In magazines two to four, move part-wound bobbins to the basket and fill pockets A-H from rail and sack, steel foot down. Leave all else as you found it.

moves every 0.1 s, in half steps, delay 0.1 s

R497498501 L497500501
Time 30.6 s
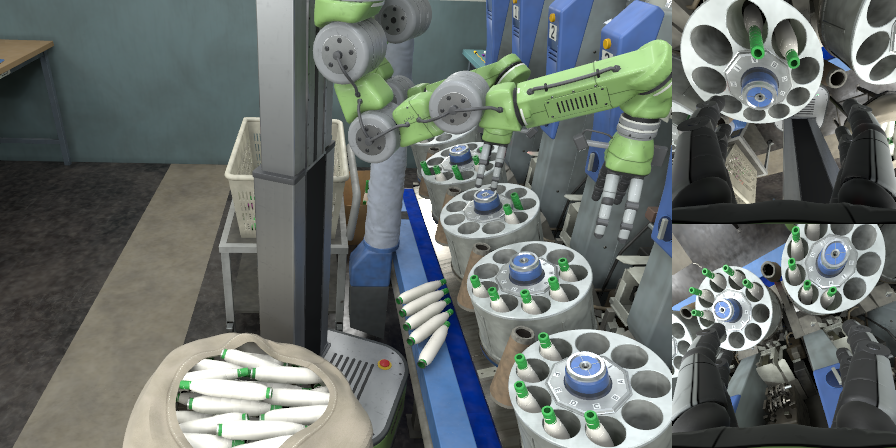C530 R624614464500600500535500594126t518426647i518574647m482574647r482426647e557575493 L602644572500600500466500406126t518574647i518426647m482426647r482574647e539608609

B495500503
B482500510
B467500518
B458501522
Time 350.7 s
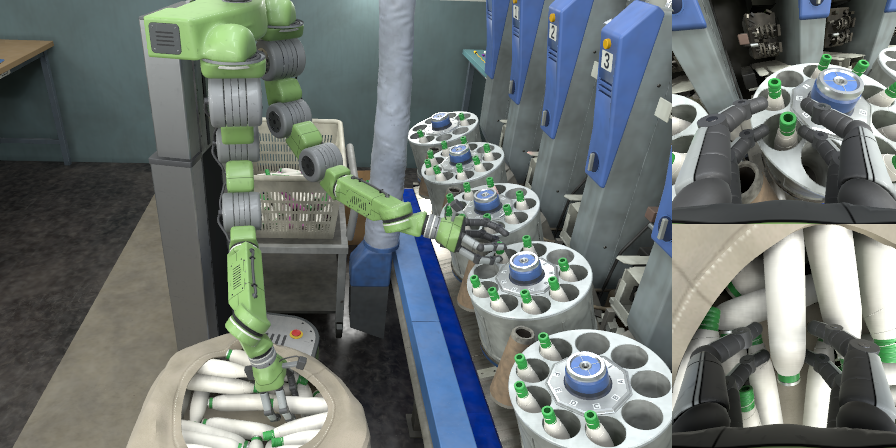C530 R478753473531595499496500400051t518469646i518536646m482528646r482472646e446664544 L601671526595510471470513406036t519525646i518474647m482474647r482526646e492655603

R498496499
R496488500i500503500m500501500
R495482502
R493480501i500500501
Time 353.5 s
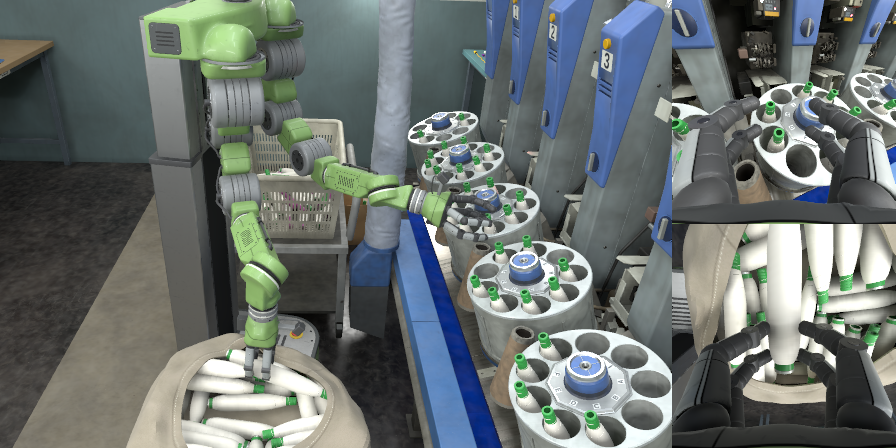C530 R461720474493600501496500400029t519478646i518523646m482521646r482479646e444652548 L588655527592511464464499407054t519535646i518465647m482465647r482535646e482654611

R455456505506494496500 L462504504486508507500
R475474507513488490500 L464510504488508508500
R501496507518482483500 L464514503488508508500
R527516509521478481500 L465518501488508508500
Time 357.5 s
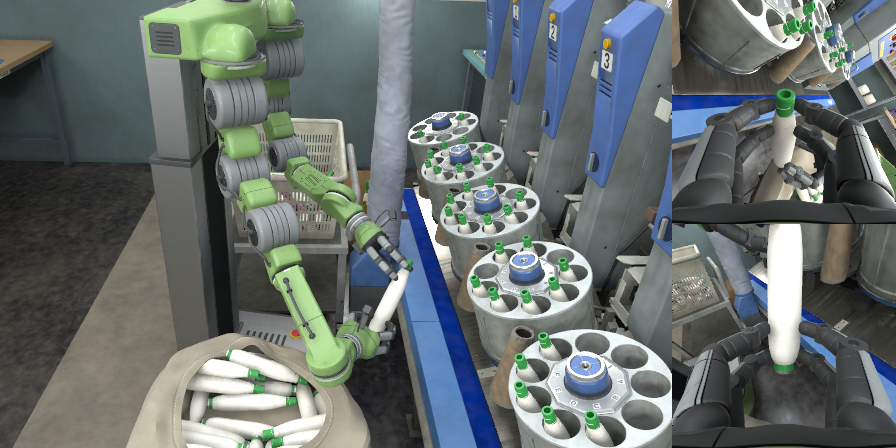C530 R529713498543535583586511450029t519478646i518524646m482521646r482479646e469650503 L544687519561536430462435434016t519516645i518485645m482481646r482519646e466661630

Rt500499500i500501500m500501500r500499500 Li500507498m500512496r500488496
Rt500499500i500501500m500501500r500499500 Lt500495498i500508497m500513495r500487495
Rt500498500i500501500m500501500r500498500 Lt500494498i500509497m500514495r500486495
Rt500498500i500502500m500501500r500498500 Lt500493497i500510496m500515494r500485494
Rt500495500i500505500m500506500r500495500 Lt500492497i500512496m500517494r500484494
Rt500492500i500509500m500511500r500491500 Li500513495m500518493r500482493
Rt500493500i500506500 L499498502t500491496i500514494m500519492r500481492
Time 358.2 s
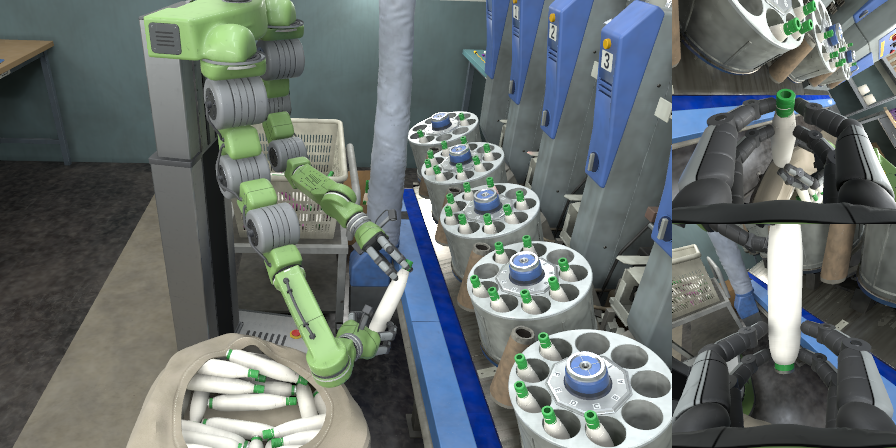C530 R529713498543535583586511451039t519473647i518528647m482526647r482474646e469650502 L544687519561536430462435434014t519516645i518486645m482482646r482519646e466661630

Rm500505500 Lt500490496i500515494m500520492r500480492
Rt500498500 Lt500489495i500516493m500521491r500479491
Lt500489496
hold
hold
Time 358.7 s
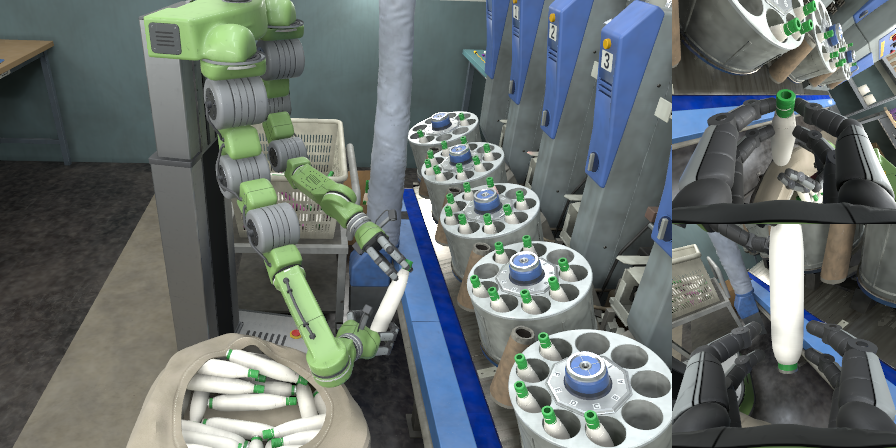C530 R529713498543535583586511451050t519467647i518533647m482533647r482467646e469650502 L544687519561536430462435434014t519515645i518486645m482482646r482518645e466661630

R496498498
R488490482e496500490
R479482461 L500494500
R476482449496500498500 L510458496508494490500
R478488448493500497500 L525418491517488481500
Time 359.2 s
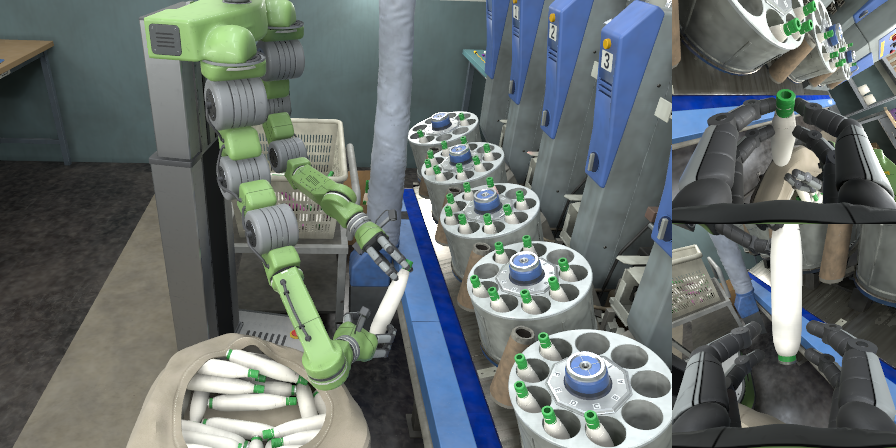C530 R526711492544535583586511450050t519467647i518533647m482533647r482467646e468648498 L544686519562536431462436433014t519515645i518486645m482482646r482518645e467661628

R487500447489502495500 L531396489519486475500
R495510448483504493500 L530396491520484473500
R503516456482506492500 L525392491520482473500
R510516470484510491500 L523394492521480476500
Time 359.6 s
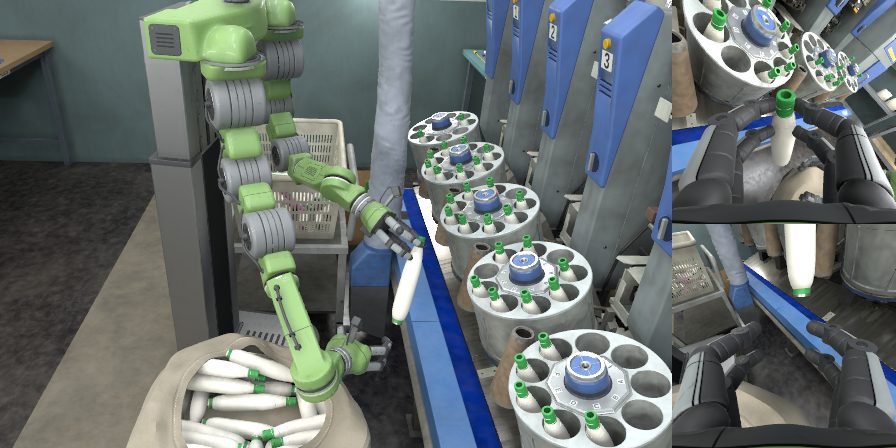C530 R524712480547541578585502448050t519467647i518533647m482533647r482467646e468648492 L551664516576532443460455420014t519515645i518486645m482482646r482518645e470655619

R510498491492514494500 L521396496521480476500
R504476510502518496500 L520396498519480475500
R492460518509512499500 L520400499521480476500
R479456519514502503500 L522406500523480477500
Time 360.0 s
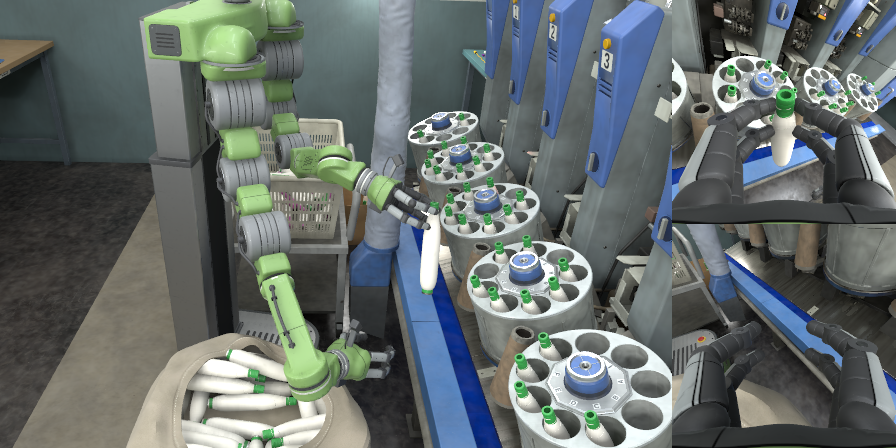C530 R526711479556541572579497439050t519467647i518533647m482533647r482467646e464650499 L557641515588525460466475409014t519515645i518486645m482482646r482518645e474647607

R475466509515492506500 L528424501522480479500
R474480496514486508500 L536440502522478479500
R477492486512484507500 L548470500524478479500
R478498485508482506500 L556494501524480479500
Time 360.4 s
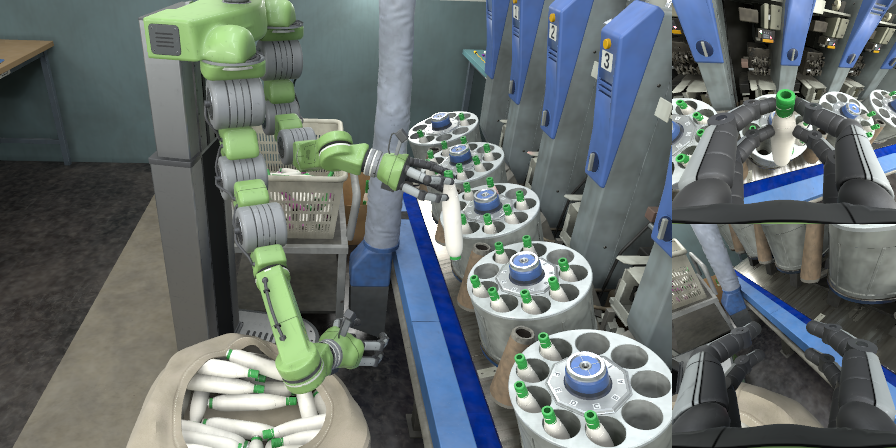C530 R521704479550536579583507444050t519467647i518533647m482533647r482467646e466643491 L565626515597515479479496402014t519515645i518486645m482482646r482518645e478640596

R486500492505488504500 L537502504514488486500
R494498500 L511500505
hold
L495496507
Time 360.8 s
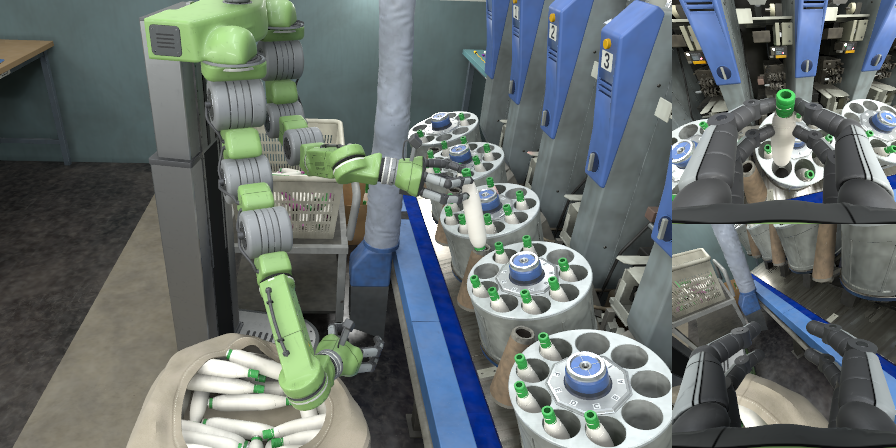C530 R518705477543535583586511450050t519467647i518533647m482533647r482467646e467642487 L572626515599509487487507401014t519515645i518486645m482482646r482518645e480639593

Re498530510
hold
L506516500
L517550501
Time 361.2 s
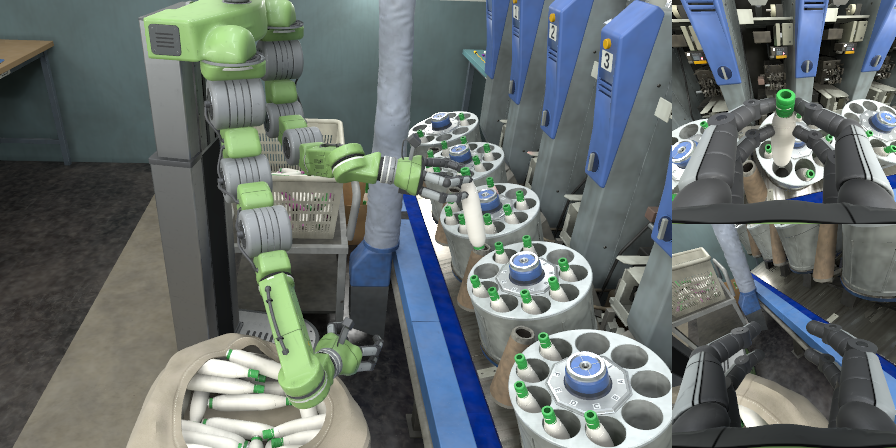C530 R518705477543535583586511450050t519467647i518533647m482533647r482467646e467642487 L572626516599509487486506401014t519515645i518486645m482482646r482518645e480640593

L524574504
L526576504
L524574504
L526576504
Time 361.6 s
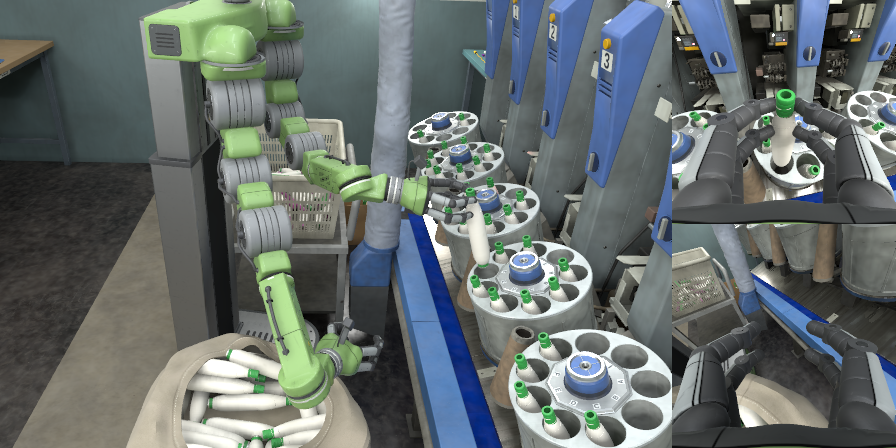C530 R518705478544535583586511450050t519467647i518533647m482533647r482467646e467642487 L577642516599509487486506401014t519515645i518486645m482482646r482518645e482644594

L528580505
L527582503
L527580503
L526578504
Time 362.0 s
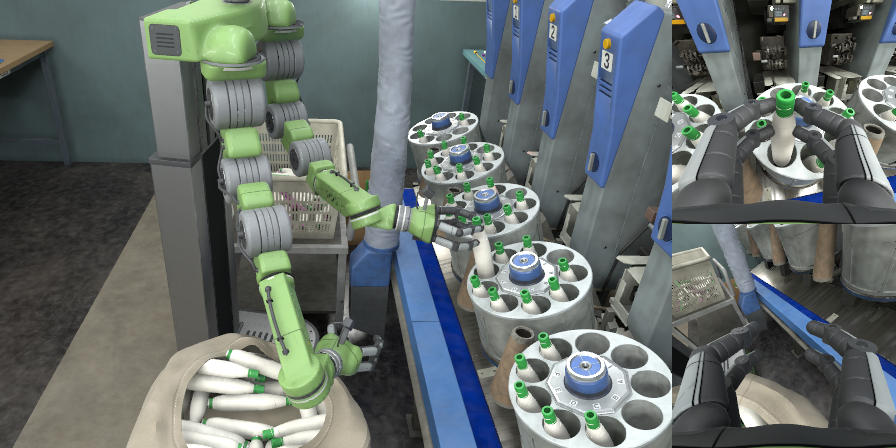C530 R518705477544535583586511450050t519467647i518533647m482533647r482467646e467642487 L584660516599508487487506401014t519515645i518486645m482482646r482518645e486648592

L523568503
L518554503
L511534505
L503514503
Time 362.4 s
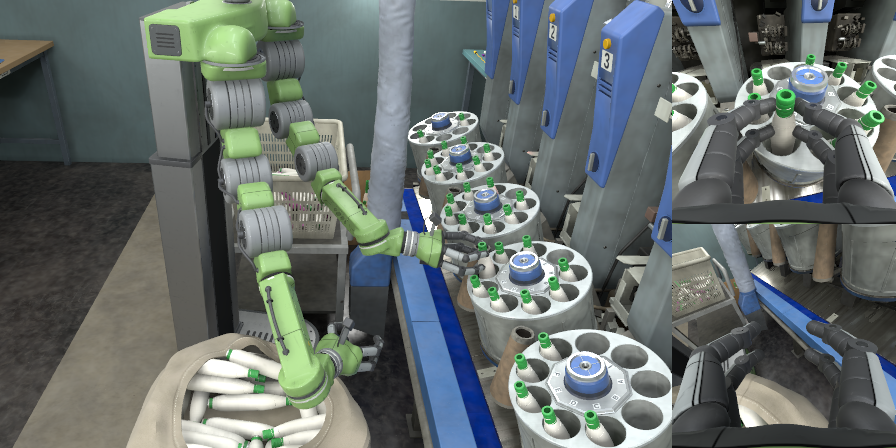C530 R518705477544535583586511450050t519467647i518533647m482533647r482467646e467642487 L589674516599508487487506401014t519515645i518486645m482482646r482518645e490648589

hold
hold
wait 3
L498496504
hold
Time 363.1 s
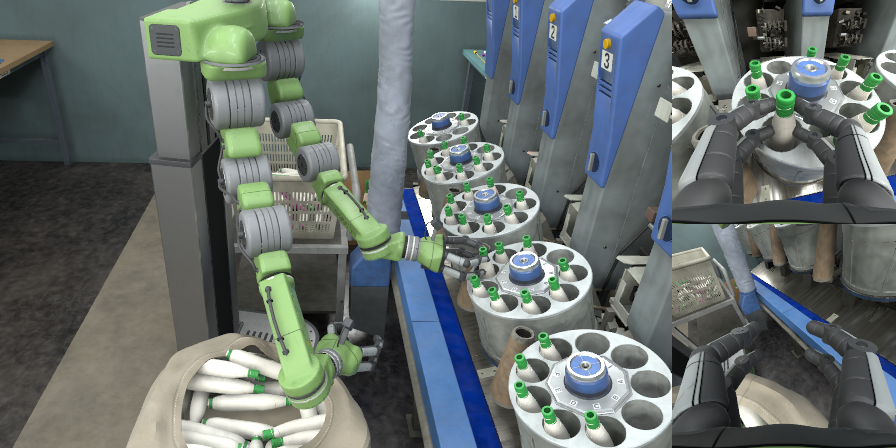C530 R518705477543535583586511450050t519467647i518533647m482533647r482467646e467642487 L589675516599509487486506401014t519515645i518486645m482482646r482518645e490648589

hold
hold
Lt500494498i500509497m500512496r500488496
Lt500499500i500501500m500501500r500499500
Lt500501500i500499500m500499500r500501500
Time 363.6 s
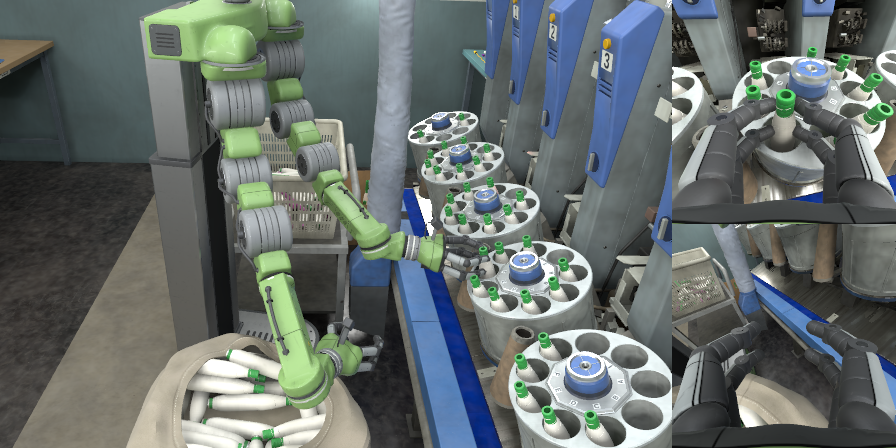C530 R518705477543535583586511450050t519467647i518533647m482533647r482467646e467642487 L589675516599509487486506401015t519516645i518485645m482481646r482519646e490648589

Lt500501500i500499500m500498500r500501500
Lt500502500i500499500m500498500r500502500
Lt500503500i500498500m500498500r500502500
Lt500506500i500492500m500495500r500506500
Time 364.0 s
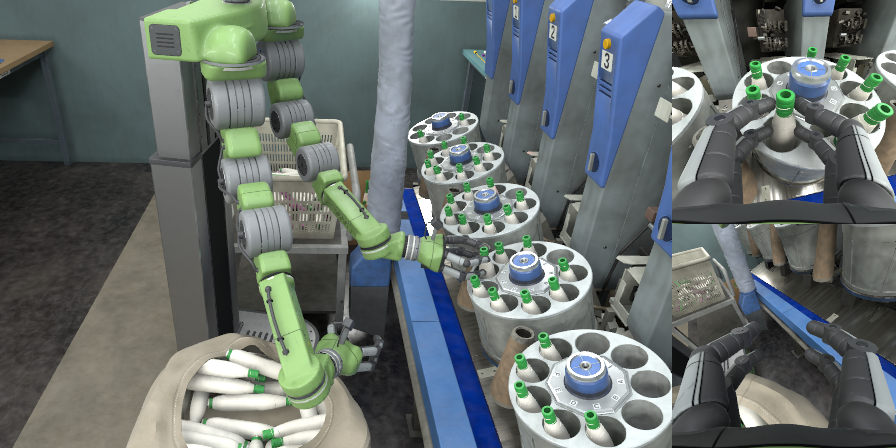C530 R518705477543535583586511450050t519467647i518533647m482533647r482467646e467642487 L589675516599509487486506401019t519518646i518483645m482479646r482521646e490648589

Lt500506500r500504500
Lt500505501i500493501
Lt500503501r500501500
Li500498501
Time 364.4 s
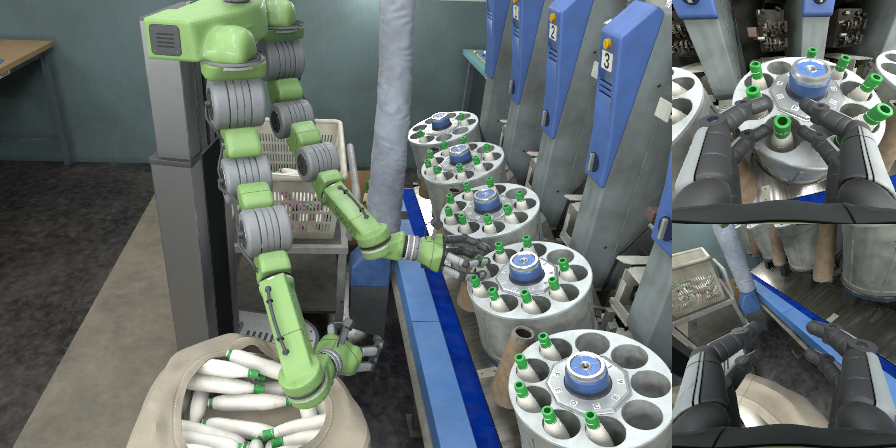C530 R518705477543535583586511450050t519467647i518533647m482533647r482467646e467642487 L589675516599508487486506401035t519525646i518475646m482475646r482525646e490648589

hold
Li500499500
hold
Lt500501500
L490478502t500506500i500495500m500495500r500506500
L476436501498500499500t500511500i500489500m500489500r500511500
L460404498497498497500t500515500i500484500m500484500r500516500
L450398496498498495500t500517500i500482500m500482500r500518500
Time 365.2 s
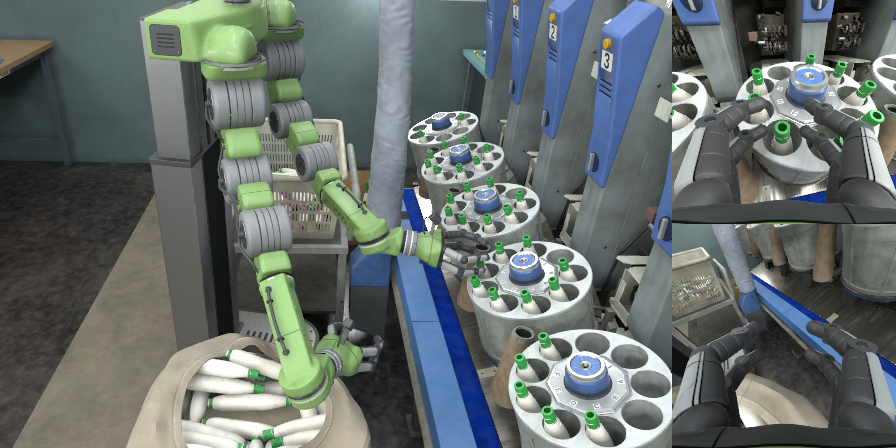C530 R518705477543535583586511450050t519467647i518533647m482533647r482467646e467642487 L586666516599508487486506401049t519533647i518468646m482468646r482532646e486648592

L441410497m500486500
L424426501502500501500i500492500r500508500
L429450503503500503500
L462474504
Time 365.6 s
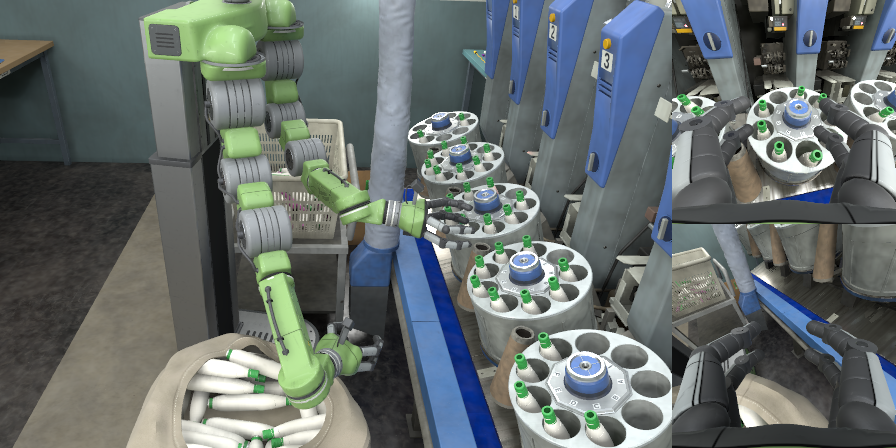C530 R518705477543535583586511450050t519467647i518533647m482533647r482467646e467642487 L571649515599508487486506401078t519547647i518453647m482453646r482547646e478647595

hold
L499500502
hold
hold
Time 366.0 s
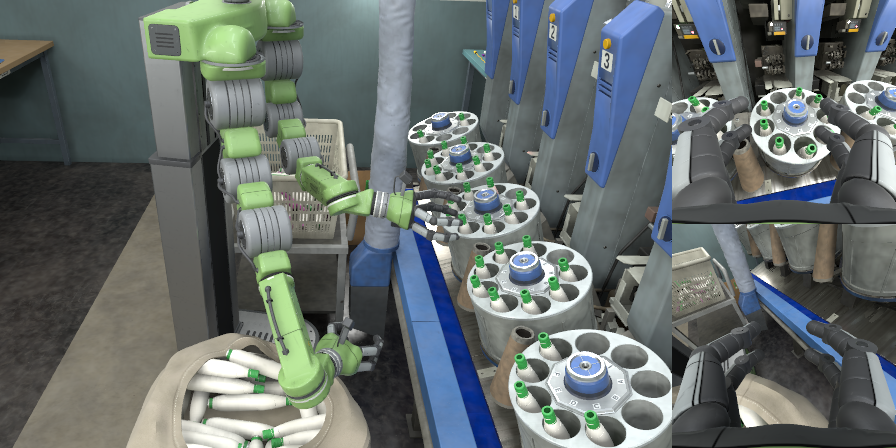C530 R518705477543535583586511450050t519467647i518533647m482533647r482467646e467642487 L569647515599508487487507401079t519547647i518452647m482452646r482547646e478647595

hold
hold
hold
hold
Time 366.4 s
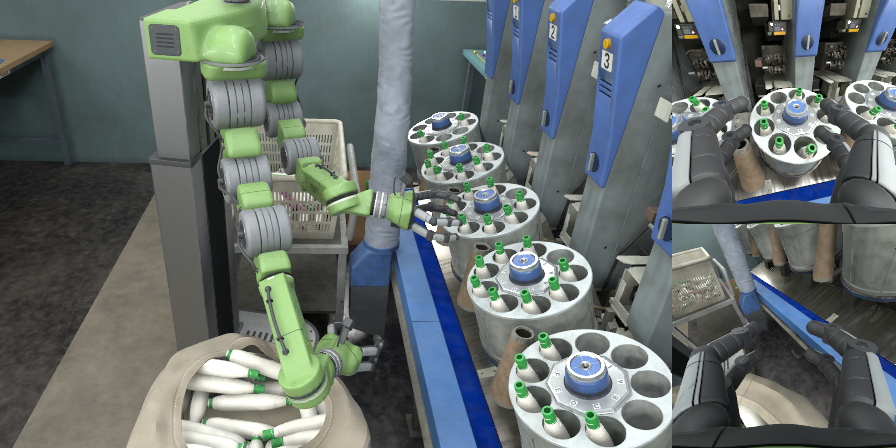C530 R518705478544535583586511450050t519467647i518533647m482533647r482467646e467642487 L569647516599508487487506401079t519547647i518452647m482452646r482547646e478647595

hold
hold
hold
hold
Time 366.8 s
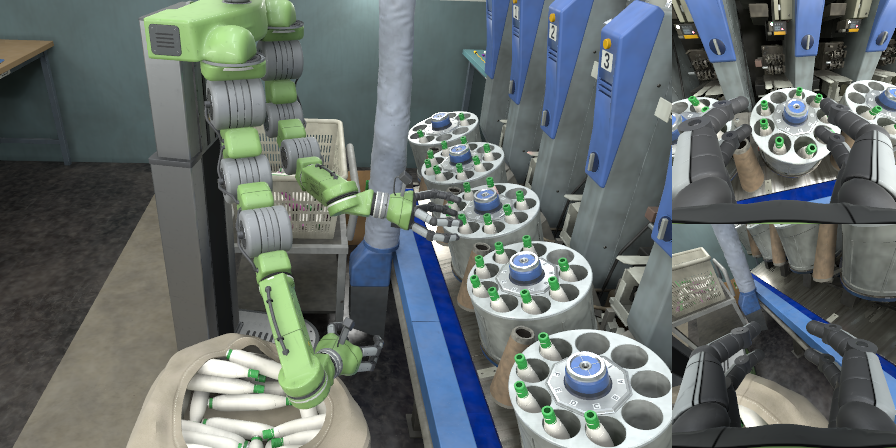C530 R518705477543535583586511450050t519467647i518533647m482533647r482467646e467642487 L569647516599508487487507401079t519547647i518452647m482452646r482547646e478647595

done
